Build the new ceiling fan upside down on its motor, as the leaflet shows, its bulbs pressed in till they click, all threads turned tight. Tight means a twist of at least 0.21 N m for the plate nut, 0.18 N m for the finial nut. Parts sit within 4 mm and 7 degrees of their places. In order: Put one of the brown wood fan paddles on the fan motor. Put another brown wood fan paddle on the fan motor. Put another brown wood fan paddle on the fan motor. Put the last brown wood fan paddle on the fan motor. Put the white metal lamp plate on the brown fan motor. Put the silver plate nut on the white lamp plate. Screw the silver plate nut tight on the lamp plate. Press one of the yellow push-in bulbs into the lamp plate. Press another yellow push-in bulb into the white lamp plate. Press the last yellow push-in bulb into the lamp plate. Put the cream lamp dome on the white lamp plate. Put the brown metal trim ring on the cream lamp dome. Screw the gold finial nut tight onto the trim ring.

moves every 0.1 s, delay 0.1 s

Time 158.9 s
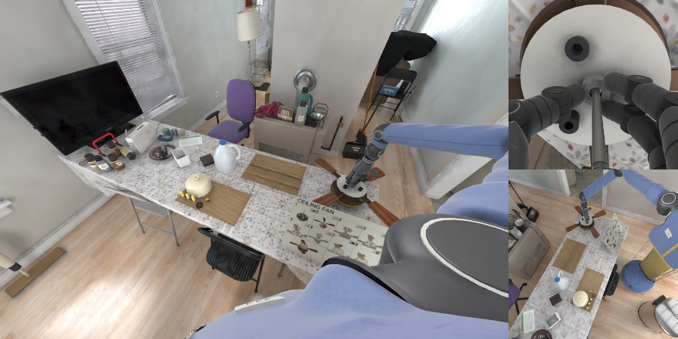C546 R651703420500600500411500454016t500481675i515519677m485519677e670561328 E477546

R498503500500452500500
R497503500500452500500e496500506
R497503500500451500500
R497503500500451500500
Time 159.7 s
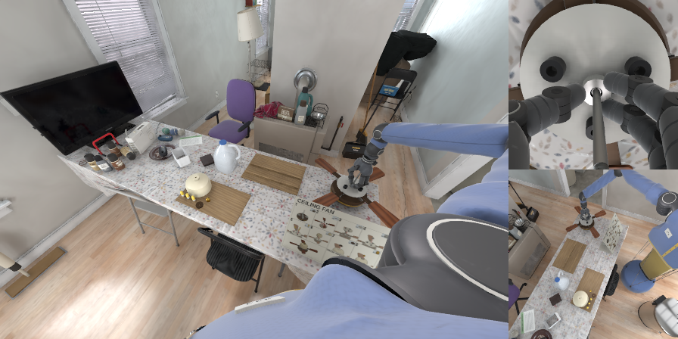C546 R651703420500600500533500406016t500481675i515519677m485519677e670561328 E477546

R498503498500452500500
R498503498500452500500
R498503498500452501500
R498503498500453501500e497499505
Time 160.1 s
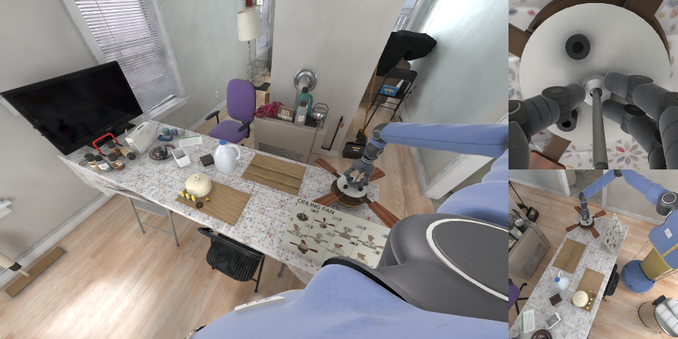C546 R650703420500600499587499450016t500481675i515519677m485519677e670561329 E477546

R499503498501457500500
R499503498501467500500
R499503498500479500500
R499503498500489500500
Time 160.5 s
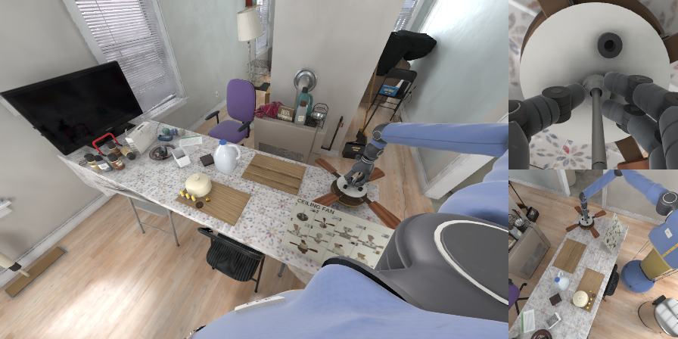C546 R650703420500600500600500503016t500481675i515519677m485519677e670560329 E477546

hold
hold
R499499499t500502500
R499496499t500501500i500499500m500499500
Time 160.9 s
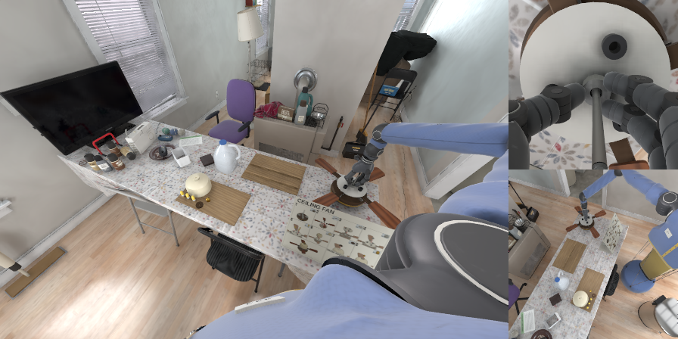C546 R650703420500600500600500509016t500481675i515519677m485519677e670560328 E477546

R499495498500499500500t500499500i500501500m500501500
R499495498t500498500i500502500m500502500
hold
R499497499500502500500t500500501i500498501m500498501
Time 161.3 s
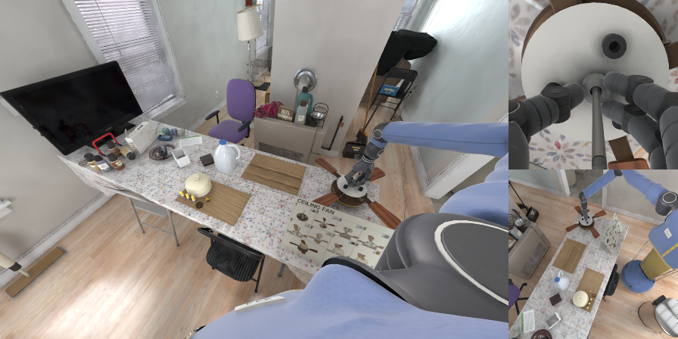C546 R650701419500600500600500509018t500479676i515520677m485520677e670559327 E477546

R499499499500501500500t500503499i500497500m500498500
R500501499500499500500t500501501i500498501m500499501
R500502499t500505499i500497499m500497499
R499502499t500511496i500492497m500492497
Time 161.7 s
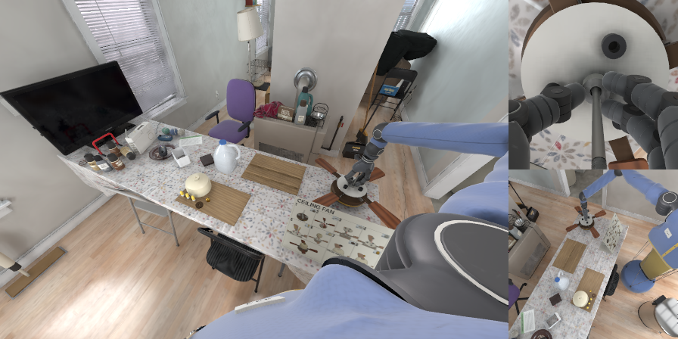C546 R650702419500600500600500509015t500481676i515518678m485519678e670560328 E477546

R499503498t500506497i500495498m500495498
R499504498500502500500t500503499i500496499m500496499
R499504498500508500500t500500501m500496499
R499505499500517500500i500495499m500495499
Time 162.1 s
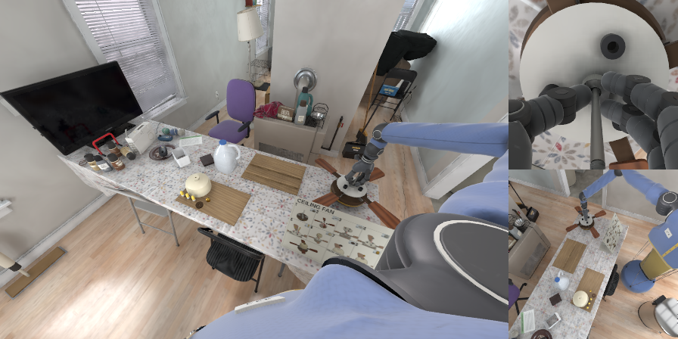C546 R650702420500600500600500506008t500487673i515517677m485518677e670560328 E477546

R499505499500529500500t500501501
R499505499500540500500t500502500i500494498m500494498
R499505499500545500500t500500501i500495499m500495499
R499505499500547500500t500498501i500497499m500497499
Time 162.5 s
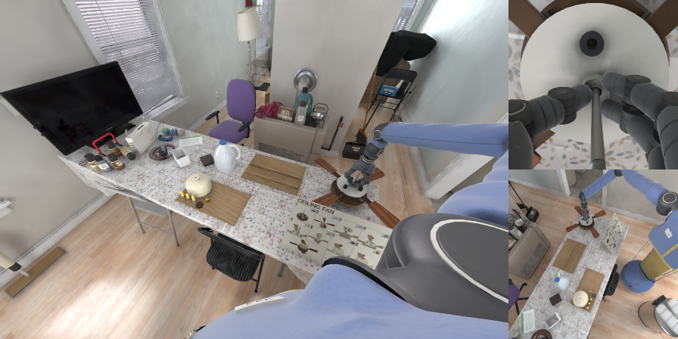C546 R650702420500600500591500459008t500487674i515517678m485518677e670560329 E477546

R499505499500548499500t500497501
R499505499500548499500t500496502i500498500m500498500
R499505499500548500500t500497502e496502508
R499505499500548500500t500498501i500497499m500496499
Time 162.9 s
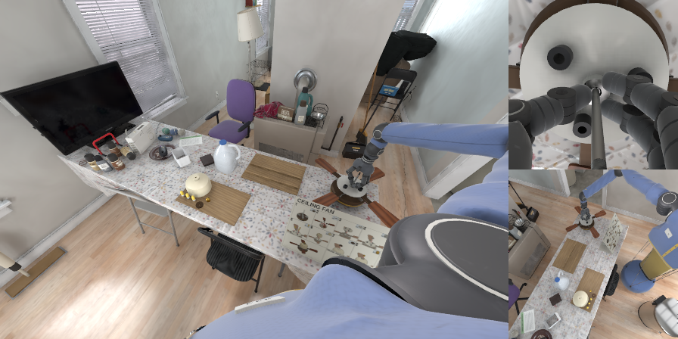C546 R651702421500600500542500409008t500487673i515518678m485518677e670561328 E477546

R499505499500548500500t500498502m500497499
R499505499499548500500
R499505499499548500500
R499505499500548500500
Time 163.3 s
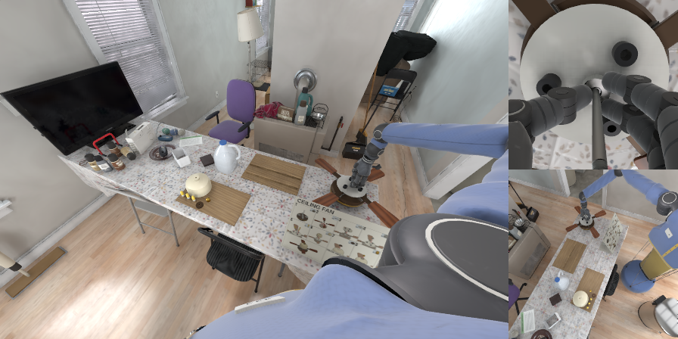C546 R651703421500600500472500404008t500488673i515518678m485519677e670561329 E477546

R499505498500548500500
R499505498500548500500
R499505498500548500500
R498505499499548500500t500498501i500496499m500496499
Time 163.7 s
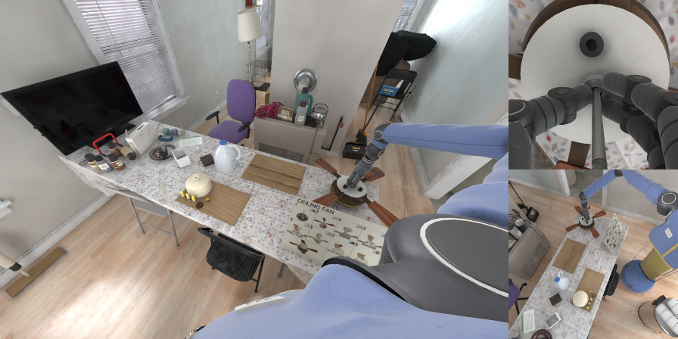C546 R652703420500600501415500447008t500488673i515518678m485518677e671561328 E477546

R499505498499548500500t500499501
R498505499500548500500
R499505498500548500500t500500501i500495499m500496499e498501504
R499506498500549500500t500501501
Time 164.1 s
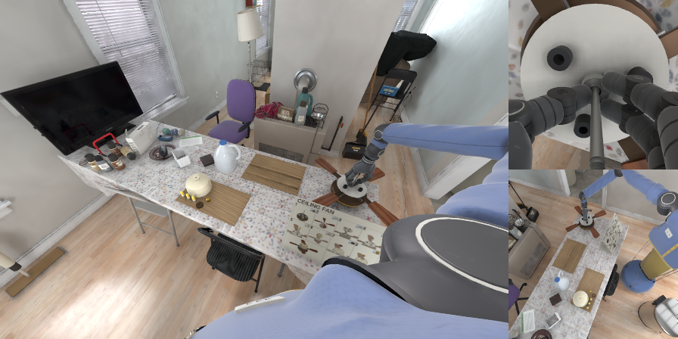C546 R652703420500600500401500515008t500487673i515517677m485517677e671562328 E477546

R499506498500552500500m500496499
R499506498500550500500t500501501i500496499
R499506498500548500500t500500501i500497499m500498500
R498506498500548500500t500499501
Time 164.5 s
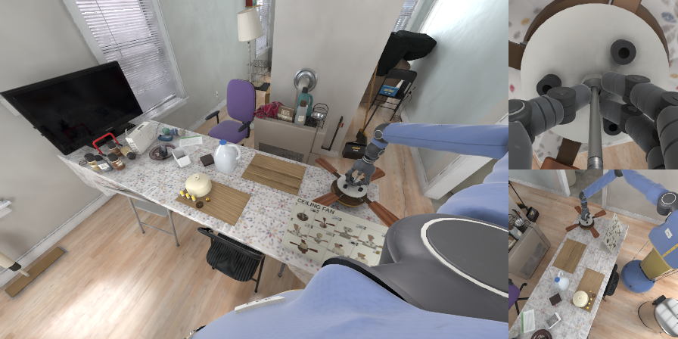C546 R651702420500600500436500577008t500487674i515517678m485517677e671561328 E477546

R498506498500549500500t500498502i500498500m500499500
R498506498501548500500t500497502i500499500
R498506498501548499500m500501500
R498506498500547499500t500497502
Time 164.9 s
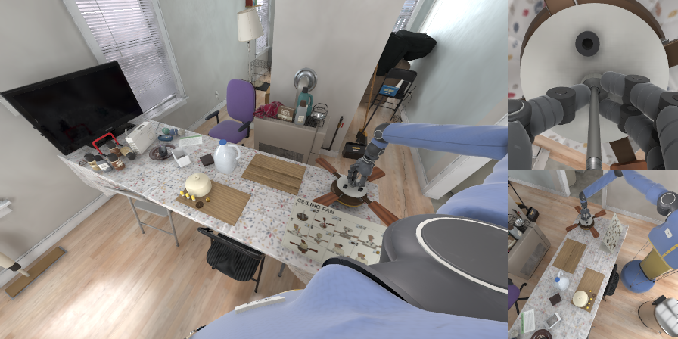C546 R651702420500600500503500600008t500486674i515517678m485517677e671562327 E477546

R498506498500548500500t500496502e497502505
R497506498500547500500
R497506498500539500500t500497502m500499500
R498506498501527500500t500499502i500498500m500498500
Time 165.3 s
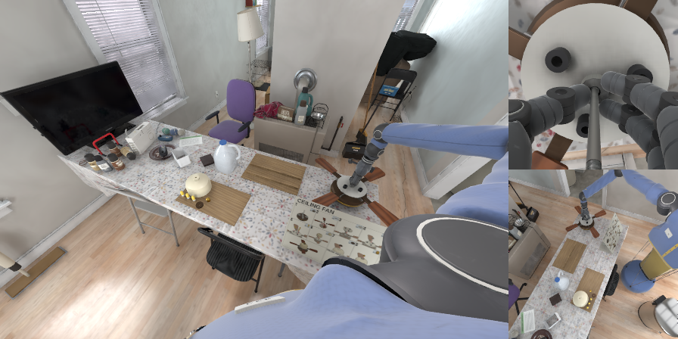C546 R651703420500600499561501579008t500486674i515517677m485517677e670562328 E477546

R498506498501516499500t500500501i500497499m500497499
Rt500499501
hold
Rt500498502i500497500m500498500
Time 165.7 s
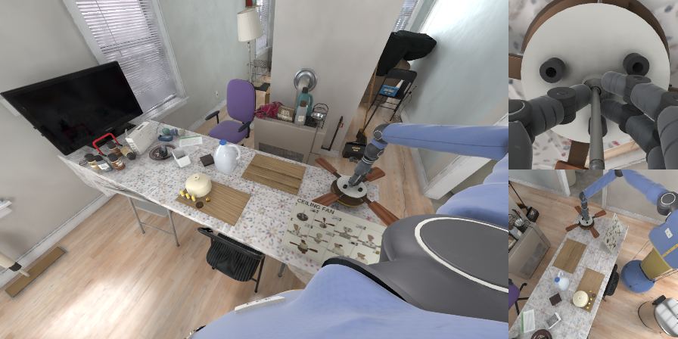C546 R650703420500600500580500560008t500487673i515517677m485517677e671562327 E477546

Rt500499501i500497499m500497499
R498503499500500500500t500498502m500498500
R498500499t500494502i500501500m500501500
R498498498500499500500t500490503i500504501m500504501
R498496498t500490503i500506501m500505501
R499496498500495500500t500491502m500505500
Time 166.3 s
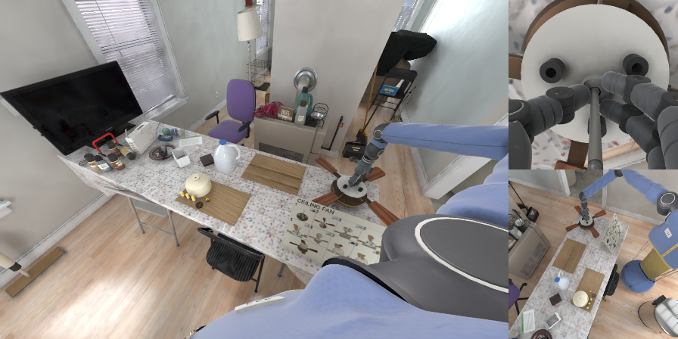C546 R650702419500600500579500561013t500483675i515518678m485518678e670562327 E477546

R500497497500487500500t500496501
R500498497500476500500t500499500m500501500
R500498498500464500500
R500498499500457500500
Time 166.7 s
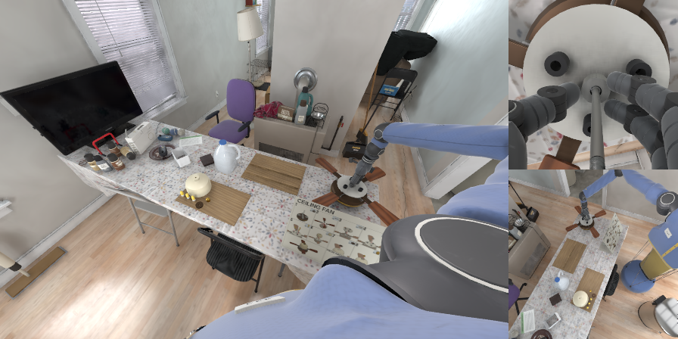C546 R650702419500600500565500576025t500475677i515523678m485523678e671561326 E477546

R500498499500455501500
R500499498500454501500
R501499498501453500500
R501498499501453500500
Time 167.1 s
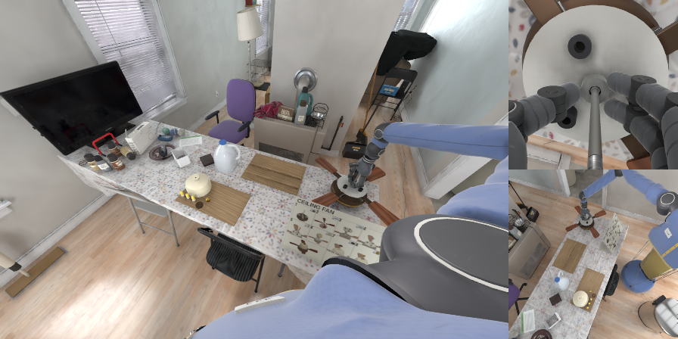C546 R650702419500600500504500600025t500476677i515523678m485523678e671561326 E477546

R500497499500453500500
R500498500500453500500e497500506
R500499500500453500500
R500498500500449500500
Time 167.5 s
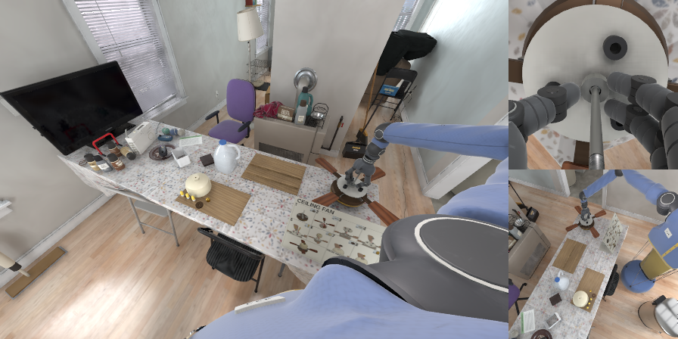C546 R651702419500600500439500579025t500476677i515523678m485523678e671561326 E477546

R500498499500451500500
R500499499500453500500
R500498500500454500500
R499498500500453501500
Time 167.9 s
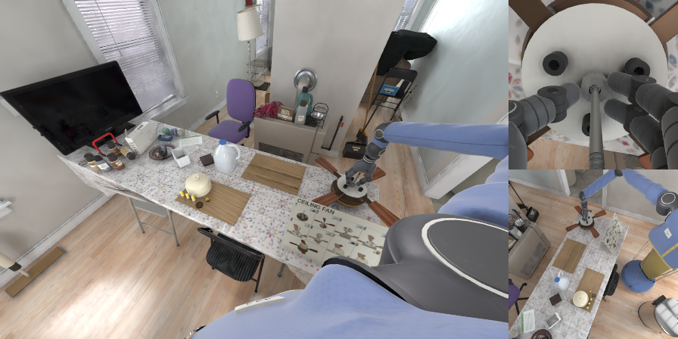C546 R651702419500600500401500517025t500476677i515523678m485523678e671561326 E477546

R499498500500453501500
R499498500501453500500
R499498499501453500500
R499498499500454500500e496500508
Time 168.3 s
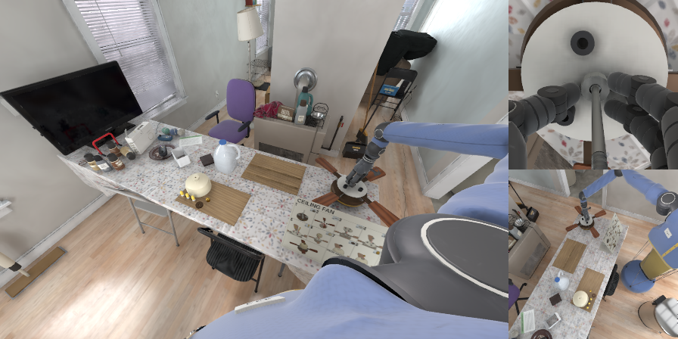C546 R651701420500600500415500448025t500476677i515523678m485523678e670561326 E477546

R499498499500453500500
R498498500500453500500
R498499499500453500500
R498498499501453500500
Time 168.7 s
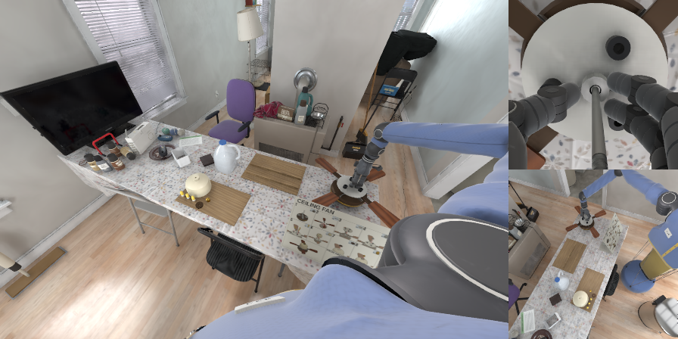C546 R651702420500600500470500405025t500476677i515523678m485523678e670560327 E477546

R498498498501453501500
R499498498500454501500
R499498498500454500500
R498498498500453500500
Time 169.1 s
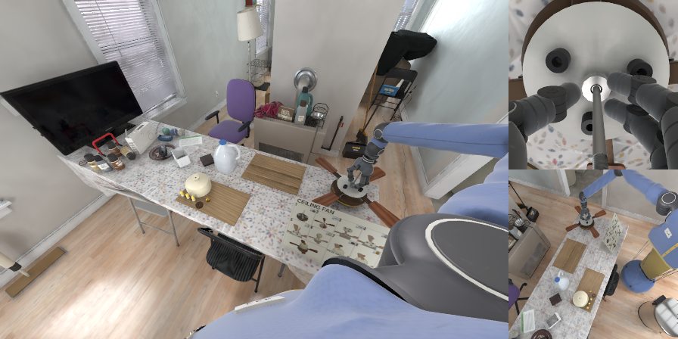C546 R650702420500600500540500408025t500476677i515523678m485523678e670560327 E477546

R498498498500453500500
R499499498500453500500
R499499497500454500500
R499498498500459501500
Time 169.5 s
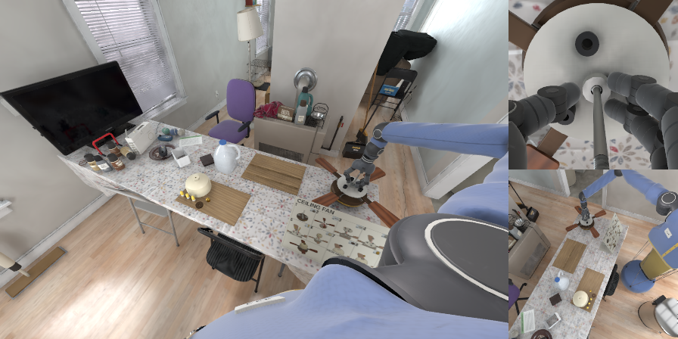C546 R650702420500600500590500457025t500476677i515523678m485523678e670561327 E477546

R499498498500469501500e498498503
R500498498501480500500t500505500i500495500m500495500
R499499499501489500500t500504499i500496499m500497499
R499501498500496500500t500501500i500499500m500499500
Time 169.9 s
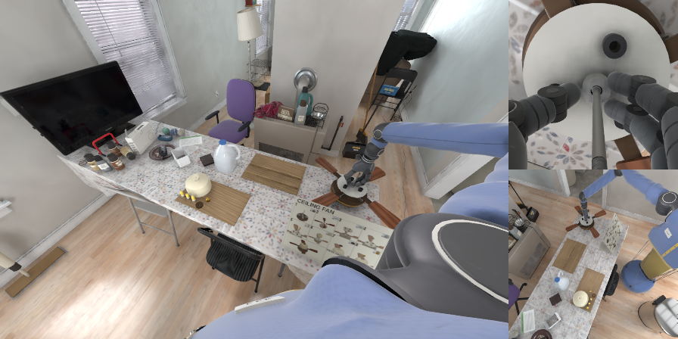C546 R650702419500600500600500500024t500476677i515523678m485523678e670560327 E477546

R499502499t500503499i500497499m500498499
R500502499t500505498i500496499m500496499
R500503498t500504499
R499503498500503500500
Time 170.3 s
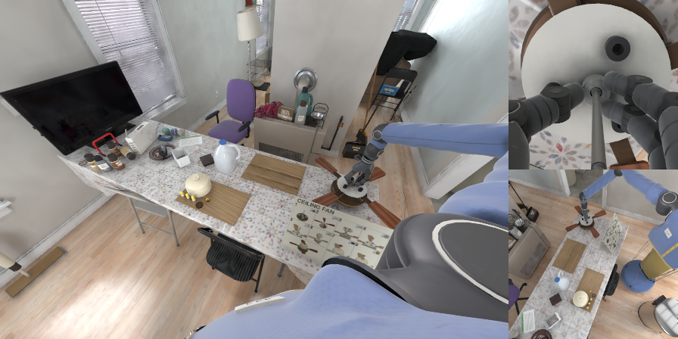C546 R650703419500600500600500507016t500481676i515519677m485519677e670560328 E477546

R499504499500511500500m500498500
R499504499500520500500
R499504499500533500500i500498500
R499504499500543500500
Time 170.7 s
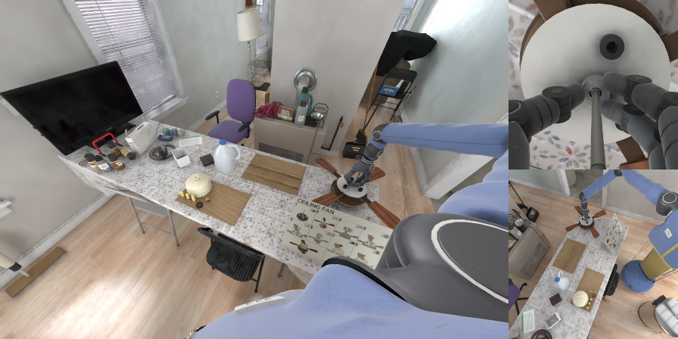C546 R650703420500600500600500491015t500481676i515518677m485519677e670560328 E477546

R499504499500547500500
R499504499500548500500
R499504499500548500500
R499504499500548500500
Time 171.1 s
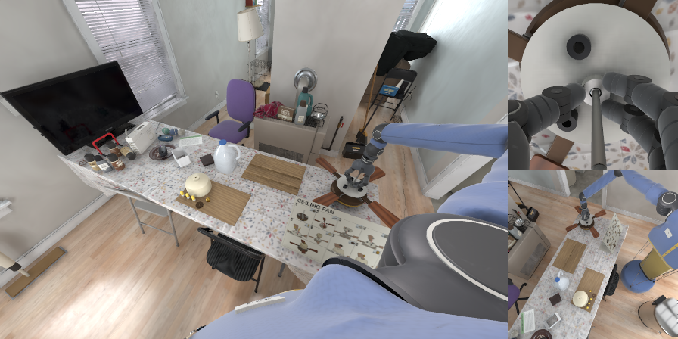C546 R650703420500600500573500431015t500481676i515518677m485519677e670561329 E477546

R499504499500547500500
R499504499500548500500e497502504
R499504499500548500500e497501504
R499504499500547500500e497502504
